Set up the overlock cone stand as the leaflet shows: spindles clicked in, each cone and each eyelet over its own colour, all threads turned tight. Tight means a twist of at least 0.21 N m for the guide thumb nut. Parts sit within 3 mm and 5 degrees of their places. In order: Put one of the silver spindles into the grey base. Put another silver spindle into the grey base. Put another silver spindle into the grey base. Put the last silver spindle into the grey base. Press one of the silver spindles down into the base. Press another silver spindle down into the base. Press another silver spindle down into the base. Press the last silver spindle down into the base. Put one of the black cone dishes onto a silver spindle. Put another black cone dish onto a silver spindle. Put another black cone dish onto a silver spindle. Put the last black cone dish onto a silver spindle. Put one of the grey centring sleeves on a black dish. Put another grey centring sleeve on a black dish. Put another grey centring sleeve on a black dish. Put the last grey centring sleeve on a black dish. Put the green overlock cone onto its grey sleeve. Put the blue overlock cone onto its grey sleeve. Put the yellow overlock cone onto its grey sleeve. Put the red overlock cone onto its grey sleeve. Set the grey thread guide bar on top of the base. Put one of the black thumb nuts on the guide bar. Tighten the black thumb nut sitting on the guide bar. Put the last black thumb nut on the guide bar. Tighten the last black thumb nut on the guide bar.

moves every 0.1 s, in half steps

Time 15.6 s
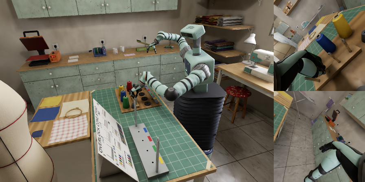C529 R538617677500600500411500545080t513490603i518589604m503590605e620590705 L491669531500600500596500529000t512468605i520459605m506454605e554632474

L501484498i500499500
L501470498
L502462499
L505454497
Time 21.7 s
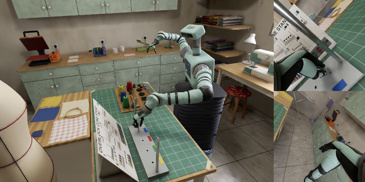C529 R538617676500600501411500545080t513490603i518589604m503590605e620591705 L497669442500600500596500528013t513474605i520451607m506446605e593615442

Li499495498m500496500
Li500496499
hold
L502492501
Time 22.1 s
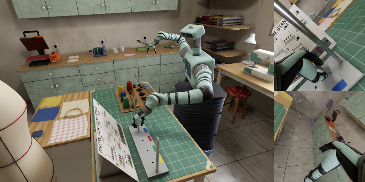C529 R538617676500600501411500545080t513490603i518589604m503590605e620591705 L497669442500600500596500528023t512479604i519444605m506442605e593615442

L504476501
L505454504t500498500i500502500m500502500
L508426507t501496500i500501500
L517406512t500498500
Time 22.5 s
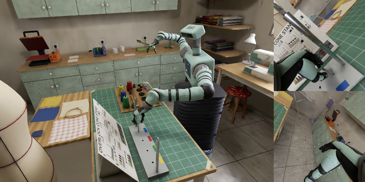C529 R538617676500600501411500545080t513490603i518589604m503590605e620591705 L498659442500600500596500528022t513478604i520444605m506444605e595610442

L533406522t500498500m500501500
L548420533t500497500i500501500m500502500
L563446546t500499500i501500500m500501500
L574472560t500501500m500499500
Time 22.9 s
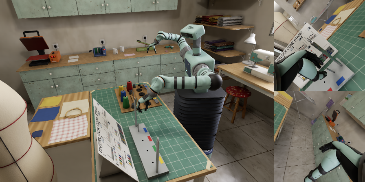C529 R538617676500600501411500545080t513490603i518589604m503590605e620591705 L508643450499600499596501529018t513475604i520444605m506445605e603594443

L567494575m500499500
L553506589
L529510598
L507512602
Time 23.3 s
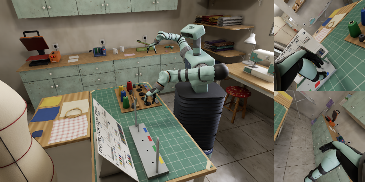C529 R538617677500600500411500545080t513490603i518589604m503590605e620590705 L518643469499600499596501529020t513477604i521444605m506444605e608586445

L488510603502500499500e421618478
L476508601i499501500
L469506601
L467506601
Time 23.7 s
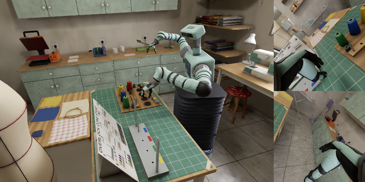C529 R537617676500600501411500545080t513490603i518589604m503590605e620590705 L512646491500600500596500529020t513477604i520444605m506444605e587610444

L463506602
L460506599
L458506596
L459508594
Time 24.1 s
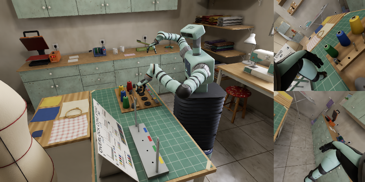C529 R538617677500600501411500545080t513490603i518589604m503590605e620590705 L504648511500600500596500529020t513477604i520445605m506444605e565619458

L459512594
L458514592
L460518590
L463522583e457530581
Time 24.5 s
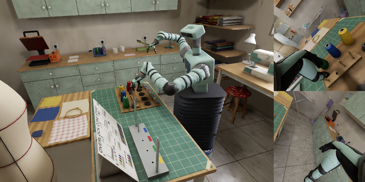C529 R538617677500600501411500545080t513490603i518589604m503590605e620590705 L494651532501600500596500529020t513477604i520445605m506444605e550622476

L474526559
L486526533
L495516511
hold
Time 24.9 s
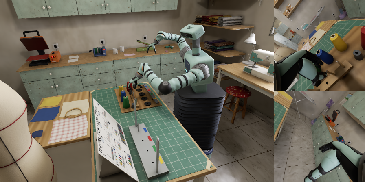C529 R537617677500600500411500545080t513490603i518589604m503590605e620591705 L488656544500600500596500529020t513477604i520445605m506444605e546627485

hold
hold
hold
hold
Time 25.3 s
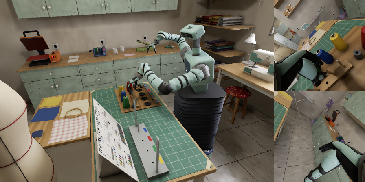C529 R538617677500600500411500545080t513490603i518589604m503590605e620591705 L488657543500600500596500529020t513477604i520445605m506444605e546627485

hold
L502496499
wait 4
L501498496
hold
hold
hold
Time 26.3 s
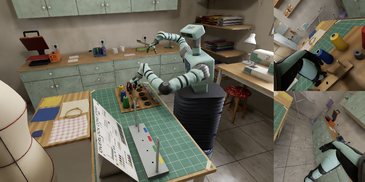C529 R538617677500600500411500545080t513490603i518589604m503590605e620591705 L488657543500600500596500529020t513477604i520445605m506444605e546627485

L503514497
L504534495499500502500
L504546495
L503548497
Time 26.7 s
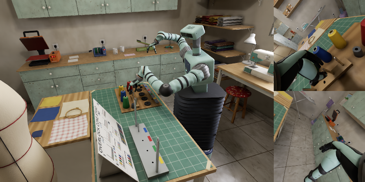C529 R538617677500600500411500545080t513490603i518589604m503590605e620591705 L488664543499600500596501529020t513477604i520445605m506444605e547631484

L503536497
L502522499
L502510499
hold
